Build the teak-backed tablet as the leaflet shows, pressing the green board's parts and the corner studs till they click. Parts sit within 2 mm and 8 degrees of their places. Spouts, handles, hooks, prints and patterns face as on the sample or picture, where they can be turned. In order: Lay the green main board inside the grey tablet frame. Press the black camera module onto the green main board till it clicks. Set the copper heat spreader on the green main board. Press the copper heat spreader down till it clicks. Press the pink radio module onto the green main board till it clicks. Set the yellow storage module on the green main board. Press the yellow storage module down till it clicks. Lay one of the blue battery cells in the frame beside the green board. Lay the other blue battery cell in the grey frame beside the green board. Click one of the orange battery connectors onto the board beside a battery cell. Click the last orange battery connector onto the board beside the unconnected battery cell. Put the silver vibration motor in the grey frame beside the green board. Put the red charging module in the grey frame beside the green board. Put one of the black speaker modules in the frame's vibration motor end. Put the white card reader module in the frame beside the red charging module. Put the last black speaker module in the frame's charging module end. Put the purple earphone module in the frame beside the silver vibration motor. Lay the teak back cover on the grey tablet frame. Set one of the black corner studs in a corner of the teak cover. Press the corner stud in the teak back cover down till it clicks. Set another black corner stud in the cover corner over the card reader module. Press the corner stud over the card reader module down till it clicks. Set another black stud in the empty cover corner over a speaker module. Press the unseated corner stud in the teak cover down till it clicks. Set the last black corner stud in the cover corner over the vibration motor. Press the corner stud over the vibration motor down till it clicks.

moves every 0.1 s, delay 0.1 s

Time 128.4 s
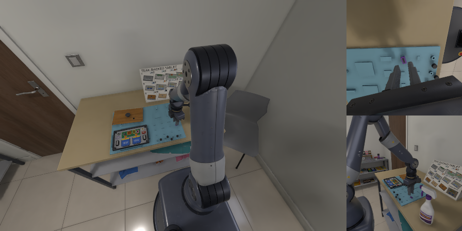C551 R506656369500600499549500413022e519533315

hold
R500500499500500500500
hold
R500500499
R500505499
R500510499
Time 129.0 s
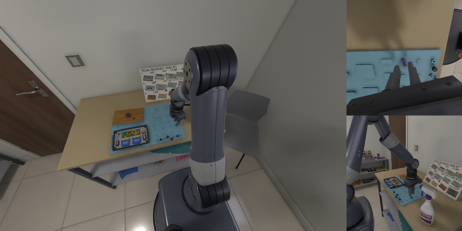C551 R507656369501600500550500413022e519533316

R500511500
R500510500
R500508500
R501505499
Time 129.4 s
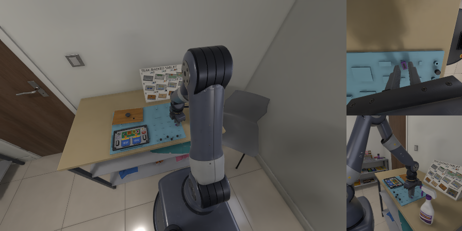C551 R507661369501600500550500413022e518535319

hold
hold
R500499500500499500486
hold
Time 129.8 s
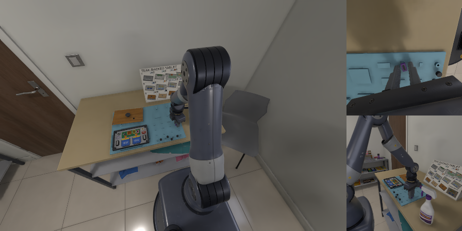C551 R507662369501600500550500413022e518535320

hold
hold
hold
R501495499
R500489499
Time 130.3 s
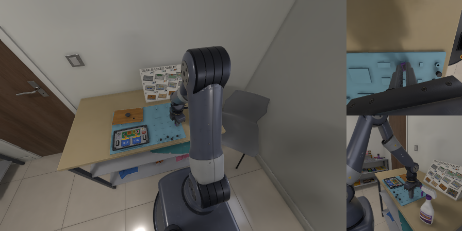C551 R507662369501600500551500414011e518535320

R495488498500501500500
R488490496
R476491493500502500500
R465492490500503501500
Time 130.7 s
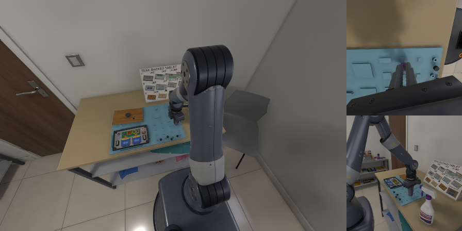C551 R504658368501600500550500413011e518534316

R457495488499504501500
R452498487499505500500
R448499486500505500500
R448499485500504501500
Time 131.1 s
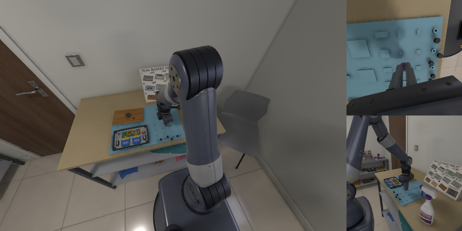C551 R486655364501600499545499411011e510534313

R449499486500504501500
R449500486500505501500
R448500486500505501500
R449500486500505501500
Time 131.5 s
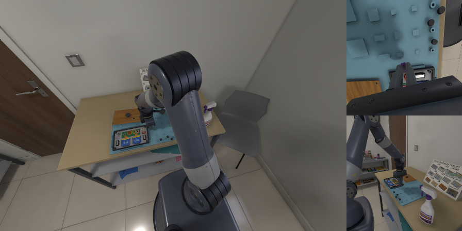C551 R463655358501600500538499408011e499536311

R450500486500504500500
R450500486500504500500
R448501485500505501500
R450502486500505501500
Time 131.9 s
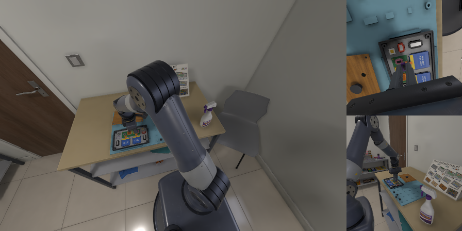C551 R441656352501600500532500405011e488541310

R455502488500504501500
R462502489500503501500
R473501492500502501500
R484501495
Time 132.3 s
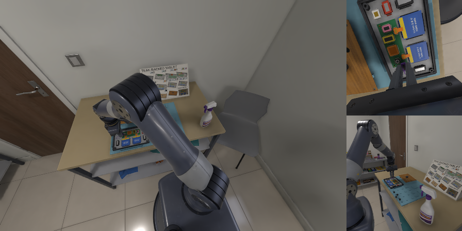C551 R419657346501600500525500403011e475549308

R493500498500501500500
hold
R501499500
hold
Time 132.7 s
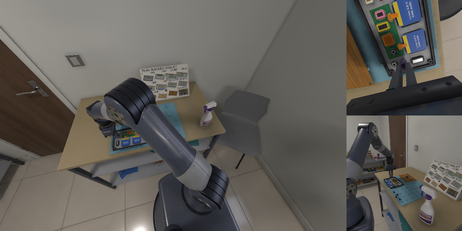C551 R416657345501600500524500403011e474550308

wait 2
R501504500
R501508500
R501509500
R501507500
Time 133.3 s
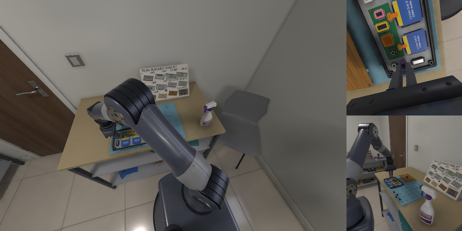C551 R416659345501600500524500403011e473551309

R501506500
R501505500
hold
hold
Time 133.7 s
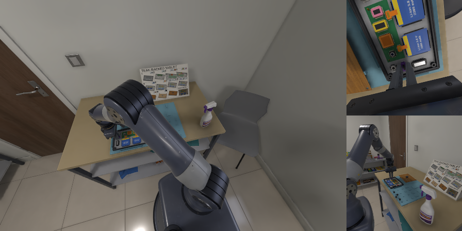C551 R416662346501600500524500403011e472552309

R501501500500500501510
R501501500500500501507
R501500500500500500500
hold
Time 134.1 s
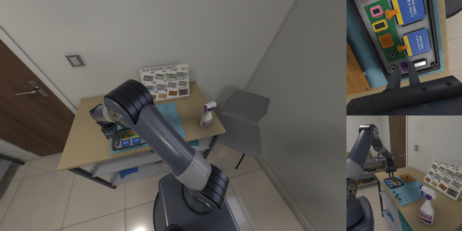C551 R416662346500600500524500403019e473552309

R501499500
R501494500
R501488501500500500533
R501484505500501500500
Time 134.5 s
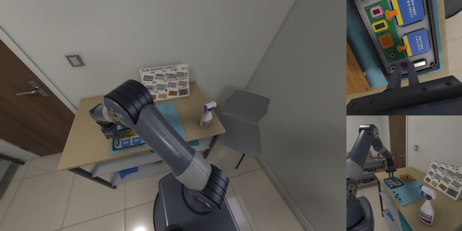C551 R416662345501600500524500403018e473552309

R502483511500503500500
R504484522500506500500
R506486532500508500500
R507491542500510500500
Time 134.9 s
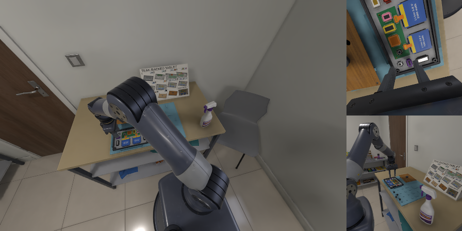C551 R417654353501600500518500402051e476551312

R507496546500511500500
R508500548500511500500
R508501548501511500500
R507501543501510500500
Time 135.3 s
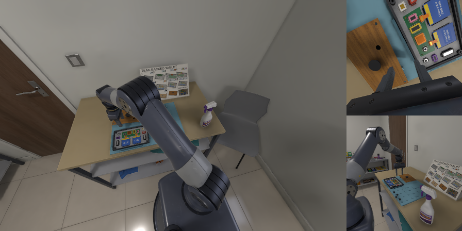C551 R420653370501600499504499400051e476557320

R506501536501509501500
R505500526500507501500
R503500515500504500500
R501500507
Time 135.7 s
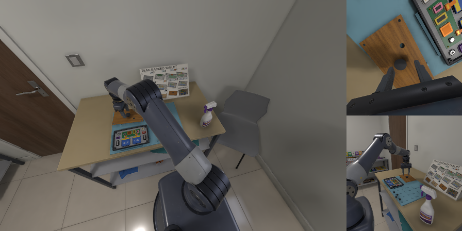C551 R422654387500600499490499401051e476566330

hold
hold
hold
R501504499
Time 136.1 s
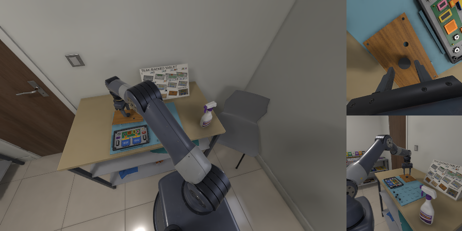C551 R422654388501600500489500401051e476566330

R501509499
R501511499
R501509499
R501507499
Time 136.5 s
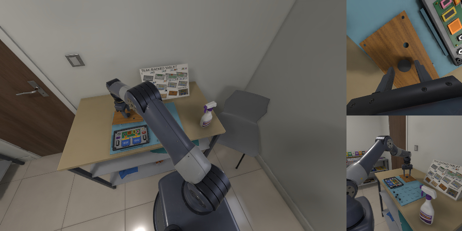C551 R422658388501600500489500401051e475568331

R501505499500500500473
hold
hold
hold
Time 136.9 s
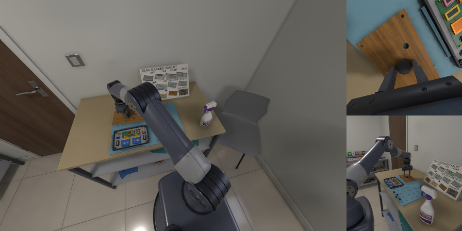C551 R422660388501600500489500401037e475569331

hold
hold
R501498500
R502494500
R502489499
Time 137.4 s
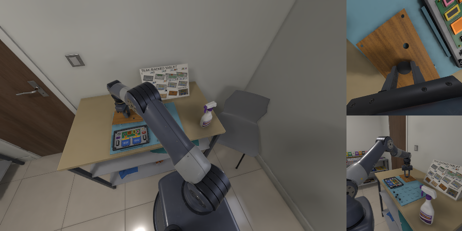C551 R422659388501600500489500401033e475568331

R502485497501496500500
R502483495500491500500
R503483492500482500500
R505486488500474500500
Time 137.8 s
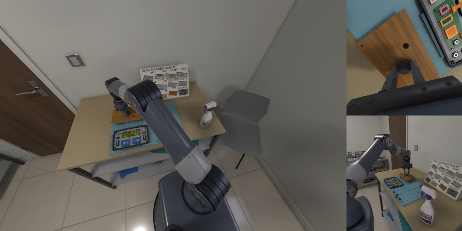C551 R423654387501600500499500400033e476565329

R506491484500467500500
R506495483500463500500
R506498482500462500500
R507499482500462500500
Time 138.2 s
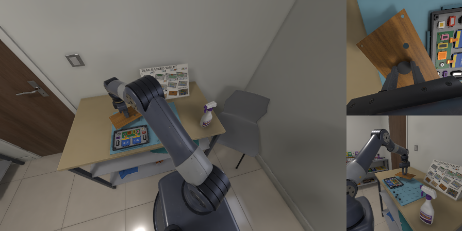C551 R425651379501600500554500416033e479557324

R507499482499461500500
R507498483499461500500
R507499483500461500500
R507498482500461500500
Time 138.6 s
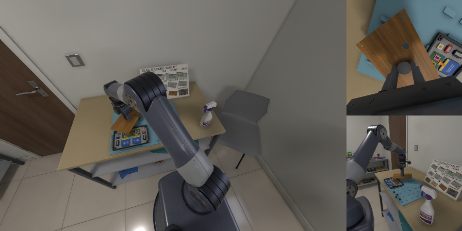C551 R427651373501600500588499453033e480553321

R507499482500462500500
R507499482500461500500
R507499482500461500500
R507499482500462500500
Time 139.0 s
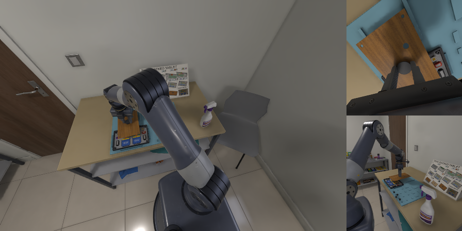C551 R430651364501600500598499517033e483547315

R506499483500461500500
R506499482500461500500
R507499483500462500500
R508501483499461500500
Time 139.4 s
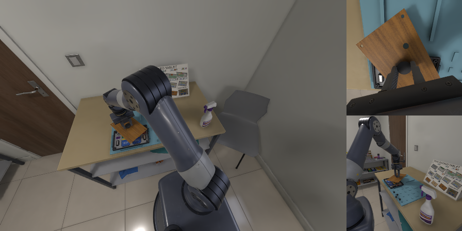C551 R432651358500600500578500563033e485544312

R507503482500461500500
R506504482500462500500
R506504484500465500500
R506503487500470500500
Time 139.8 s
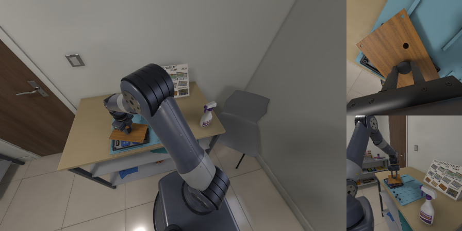C551 R435652350500600500530500595033e486541309

R504503491500479500500
R503502494500487500500
R502500497500494500500
hold
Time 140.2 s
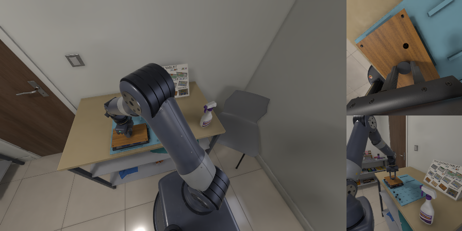C551 R436654347501600500503500600033e487540307

hold
R501504500
R501509500
R502510500
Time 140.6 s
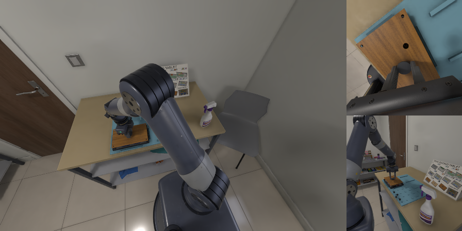C551 R436656347500600500502500600033e486541307

R502509499
R501507499
R500505500
R501502500
